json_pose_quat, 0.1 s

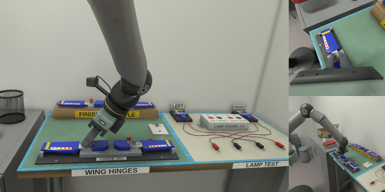R 537 -237 38, 19 51 -84, 94 -35 0, 15. Base. Camera -27 -258 356, 93 -21 -30, -19 -98 9
{"arm": {"position": [0.537, -0.237, 0.038], "rotation": [0.163, -0.786, -0.548, -0.236], "gripper": 0.015}, "base": [0.000, 0.000, 0.000]}

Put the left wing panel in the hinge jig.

{"arm": {"position": [0.539, -0.240, 0.054], "rotation": [0.157, -0.796, -0.535, -0.235]}}
